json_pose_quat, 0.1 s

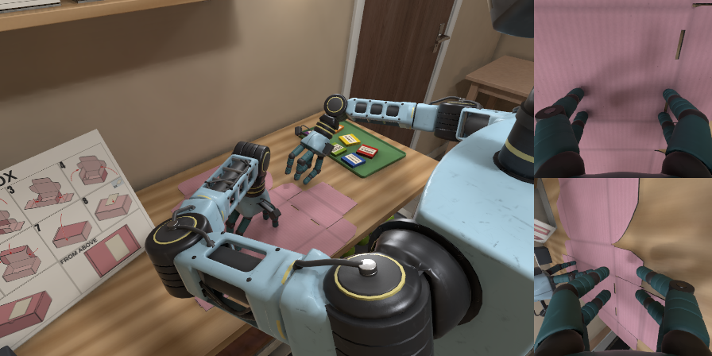R 550 -174 49, 0 66 -75, 0 -75 -66, 34, tips 19 -25 131, 19 25 131, -19 25 131, -19 -25 131. L 491 43 15, 0 0 -100, 0 100 0, 103, tips 19 60 131, 19 -59 131, -19 -59 132, -19 60 131. Base. Camera 7 426 659, 59 -52 -61, -66 -75 1
{"right": {"position": [0.550, -0.174, 0.049], "rotation": [0.353, -0.936, -0.001, 0.001], "gripper": 0.034, "thumb": [0.019, -0.025, 0.131], "index": [0.019, 0.025, 0.131], "middle": [-0.019, 0.025, 0.131], "ring": [-0.019, -0.025, 0.131]}, "left": {"position": [0.491, 0.043, 0.015], "rotation": [0.002, 0.002, 1.000, -0.001], "gripper": 0.103, "thumb": [0.019, 0.060, 0.131], "index": [0.019, -0.059, 0.131], "middle": [-0.019, -0.059, 0.132], "ring": [-0.019, 0.060, 0.131]}, "base": [0.000, 0.000, 0.000]}

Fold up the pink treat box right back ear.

{"right": {"position": [0.551, -0.175, 0.029], "rotation": [0.357, -0.934, 0.000, -0.001], "gripper": 0.035, "thumb": [0.019, -0.026, 0.131], "index": [0.019, 0.026, 0.131], "middle": [-0.019, 0.026, 0.131], "ring": [-0.019, -0.026, 0.131]}, "left": {"position": [0.491, 0.044, 0.008], "rotation": [-0.001, 0.003, 1.000, 0.000], "thumb": [0.019, 0.060, 0.132], "index": [0.019, -0.060, 0.131], "middle": [-0.019, -0.059, 0.131], "ring": [-0.019, 0.059, 0.131]}}
